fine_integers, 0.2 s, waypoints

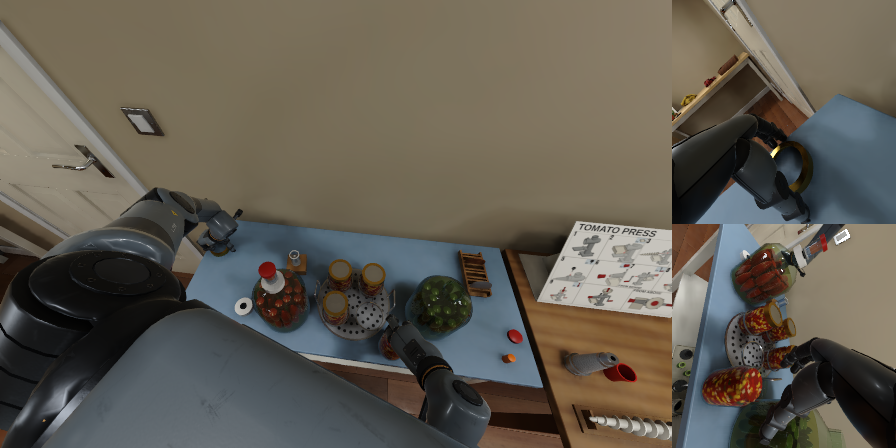R 308 -75 188, 44 -18 -88, 42 91 3, 83, tips 17 -3 123, 28 95 125, 6 98 125, -13 41 66. L 381 658 18, 1 0 -100, 21 -98 0, 90, tips 17 7 123, 28 -100 125, 6 -100 125, -13 -40 66. Base. Head 25 53. Camera 118 32 834, 55 25 -80, 42 -91 0
30764,-7459,18811,5832,25850,-1083,8266,1711,-311,12327,2792,9452,12548,560,9757,12475,-1316,4068,6616,38061,65793,1809,-31214,-3350,-117,9017,1687,695,12344,2840,-9954,12522,560,-9990,12464,-1312,-4028,6631,0,0,0,4348,9256

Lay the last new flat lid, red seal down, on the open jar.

33157,-10324,22721,6719,24072,-597,6802,1717,254,12359,2692,8552,12448,560,8557,12475,-1330,4055,6563,38039,65774,1828,-31213,-3349,-123,9041,1694,717,12371,2849,-9955,12522,560,-9991,12461,-1337,-4079,6594,0,0,-5,4345,9256
